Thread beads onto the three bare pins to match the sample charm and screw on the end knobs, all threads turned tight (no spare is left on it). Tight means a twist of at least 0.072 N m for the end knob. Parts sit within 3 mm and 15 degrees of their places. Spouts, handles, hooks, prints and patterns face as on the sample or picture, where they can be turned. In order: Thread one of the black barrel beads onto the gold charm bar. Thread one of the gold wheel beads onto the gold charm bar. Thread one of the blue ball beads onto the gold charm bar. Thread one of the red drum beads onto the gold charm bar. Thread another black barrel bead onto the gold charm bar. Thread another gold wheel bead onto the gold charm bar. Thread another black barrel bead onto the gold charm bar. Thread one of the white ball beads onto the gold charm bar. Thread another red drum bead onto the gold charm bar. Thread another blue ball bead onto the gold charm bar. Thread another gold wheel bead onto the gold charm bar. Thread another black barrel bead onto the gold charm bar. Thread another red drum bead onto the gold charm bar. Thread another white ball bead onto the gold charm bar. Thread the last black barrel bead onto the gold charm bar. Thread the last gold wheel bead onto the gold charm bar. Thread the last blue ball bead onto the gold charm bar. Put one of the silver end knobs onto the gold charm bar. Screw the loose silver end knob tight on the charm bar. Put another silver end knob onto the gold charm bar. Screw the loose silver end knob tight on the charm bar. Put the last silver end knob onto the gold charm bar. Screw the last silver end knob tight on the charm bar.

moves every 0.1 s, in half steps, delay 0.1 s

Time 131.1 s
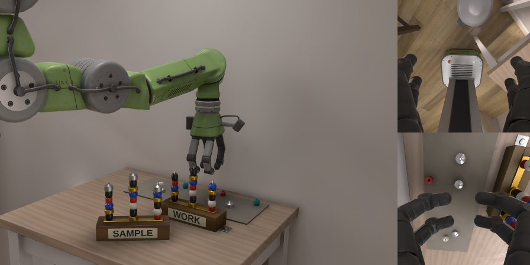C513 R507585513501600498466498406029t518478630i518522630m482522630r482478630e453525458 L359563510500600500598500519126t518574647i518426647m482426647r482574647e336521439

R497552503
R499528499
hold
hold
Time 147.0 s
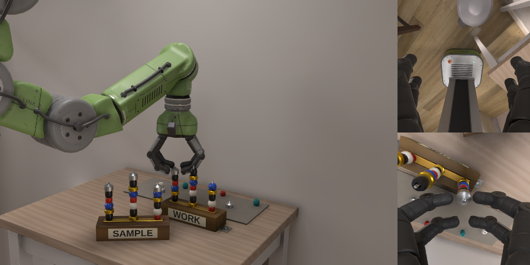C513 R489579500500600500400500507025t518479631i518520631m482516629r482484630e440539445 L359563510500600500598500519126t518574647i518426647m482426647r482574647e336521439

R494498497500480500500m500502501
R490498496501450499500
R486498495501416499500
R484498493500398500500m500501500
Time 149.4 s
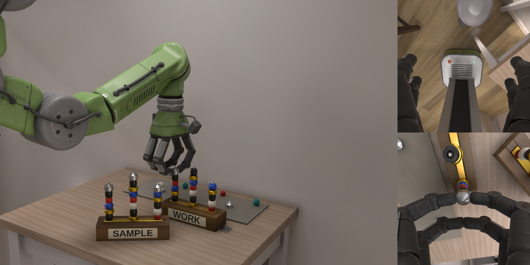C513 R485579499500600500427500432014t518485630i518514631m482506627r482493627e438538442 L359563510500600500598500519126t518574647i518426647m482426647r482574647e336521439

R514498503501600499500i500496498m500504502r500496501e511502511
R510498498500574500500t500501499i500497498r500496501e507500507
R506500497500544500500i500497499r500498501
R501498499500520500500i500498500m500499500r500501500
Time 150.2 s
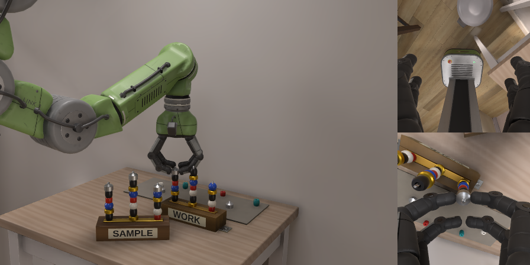C513 R489579500500600500400500506017t518483631i518516631m482510628r482490629e440539445 L359563510500600500598500519126t518574647i518426647m482426647r482574647e336521439

Rt500495499i500504499m500505500r500494500
Rt500497500i500504499m500508501r500492501
Rr500493501
R497498497500494500500i500501500m500505502
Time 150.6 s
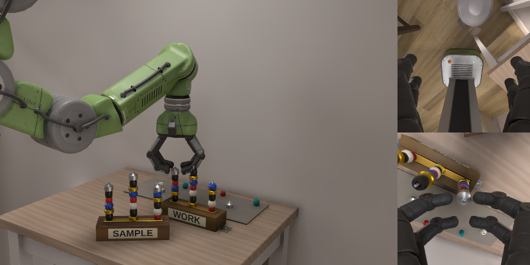C513 R489579500500600500400500505025t518479631i518520631m482516629r482483630e440539445 L359563510500600500598500519126t518574647i518426647m482426647r482574647e336521439

R496498499500484500500
R491498497500456500500
R486498495500422500500m500501500
R483498492500402500500
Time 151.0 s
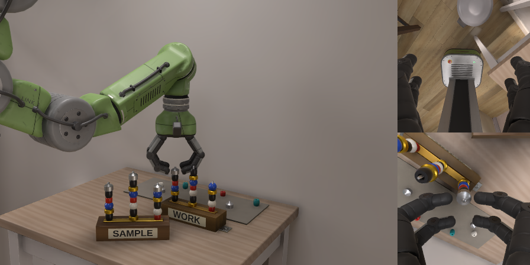C513 R488579500500600500402500480026t518479631i518521631m482520631r482480630e440539444 L359563510500600500598500519126t518574647i518426647m482426647r482574647e336521439

R484498490501396501500
R486498486501396501500t500501500
R488498483501396499500
R493498482501394499500
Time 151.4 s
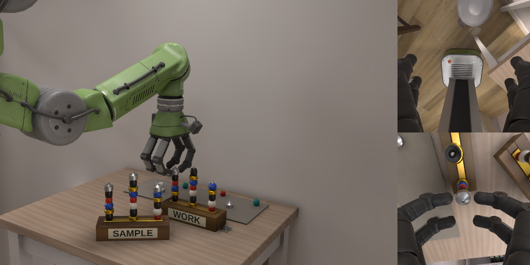C513 R485579498500600500445500416025t518479631i518521631m482520630r482480630e437535441 L359563510500600500598500519126t518574647i518426647m482426647r482574647e336521439

R496498482500396500500
R498498482500396500500t500505500i500495500m500495500r500504501e493492490
R500498483500396500500e496502493
R503498486500418500500i500495500m500495500r500505500e497498494
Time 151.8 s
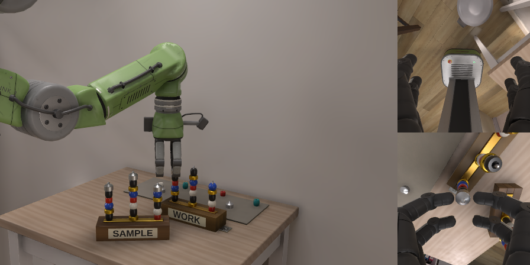C513 R484579494500600500522500402020t518482631i518519631m482518630r482482631e434532438 L359563510500600500598500519126t518574647i518426647m482426647r482574647e336521439

R501500490500450500500t500503500i500496500m500496500r500504500
R499498496500482500500t500501498i500495497m500496498r500505497
R497498500500508500500t500507495i500487493m500488493r500512493
R496498504500542500500t500511491i500481487m500483488r500517488
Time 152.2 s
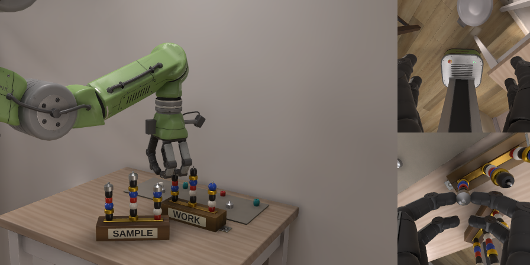C513 R484579493500600500550500413015t518484631i518515630m482513629r482487629e434532437 L359563510500600500598500519126t518574647i518426647m482426647r482574647e336521439

R496496510500580500500t500510493i500484490m500488492r500512492
R496496513500600500500t500510495i500484492m500492497r500508497
R499496516501604499500t500508497i500487494m500494498r500506498
R502496516500606497500t500507498i500489496m500496500r500504500
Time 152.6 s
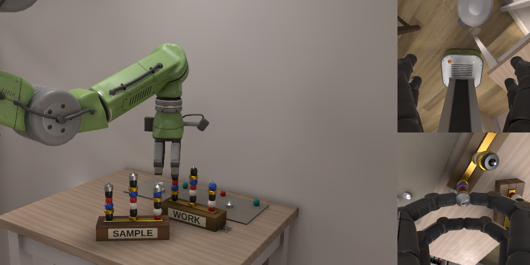C513 R484580496499600500492500400012t518486629i518514629m482506626r482494626e435535439 L359563510500600500598500519126t518574647i518426647m482426647r482574647e336521439

R504496513500606500500t500506498i500491496m500498500r500502500
R509496511500606500500t500504498i500493497m500500501r500500501
R511498508500604500500t500503498i500495498m500502501r500498501
R511498506500604500500t500502498i500496498m500503501r500497501e511502511 Le501502501
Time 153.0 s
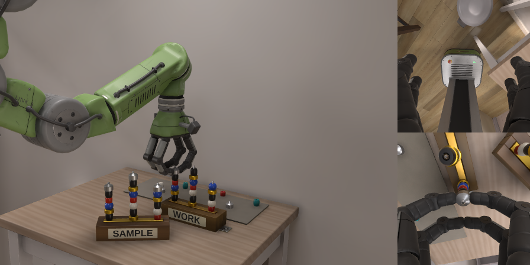C513 R486579499500600500422500437013t518485631i518514630m482507628r482493628e438539442 L359563510500600500598500519126t518574647i518426647m482426647r482574647e336521439

R514498503500604500500t500502499i500497499m500504502r500497502e511498511
R513496501499584499500t500502499i500497499r500497502e510500510
R507498498499550499500t500501499i500498499r500497501e504498504
R501498499501524499500t500501500i500499500m500500499r500499500
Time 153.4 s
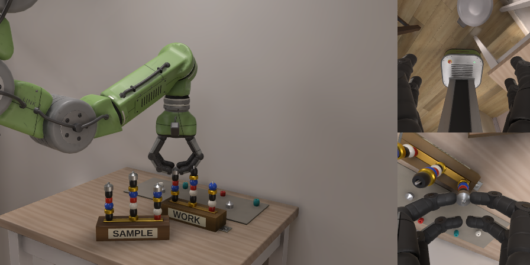C513 R489579500500600499400500500015t518484631i518515631m482511630r482490630e440539445 L359563510500600500598500519126t518574647i518426647m482426647r482574647e336522439

R500498497501510499500t500500499i500499500m500499499r500502499
Rt500499500i500501500m500500499r500501499
R497498497500500500500t500498500i500502500m500501500r500499499
Rt500498500m500502500r500497500
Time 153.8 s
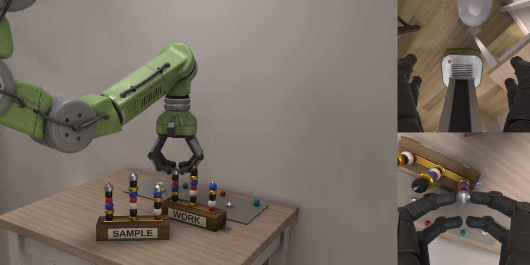C513 R489579500500600500400500507017t518483631i518516631m482510629r482490629e440539445 L359563510500600500598500519126t518574647i518426647m482426647r482574647e336522439

R499498499t500497500i500503500m500504500r500496500
Rt500496500i500505499m500508501r500492501
Ri500504499r500493501
R497498497500494500500t500499499i500502499m500506501r500494501
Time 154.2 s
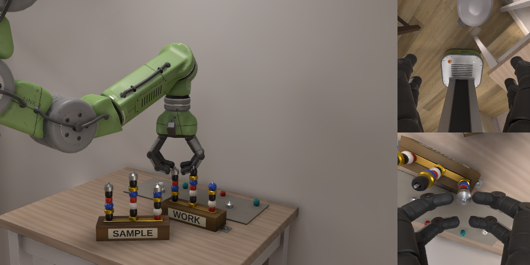C513 R489579500500600500400500507024t518479631i518520631m482516629r482484629e440539445 L359563510500600500598500519126t518574647i518426647m482426647r482574647e336522439

R496498499500486500500m500503501r500497501
R491498497500460500500t500501500m500502501r500498501
R486498495500424500500
R484498490500402500500
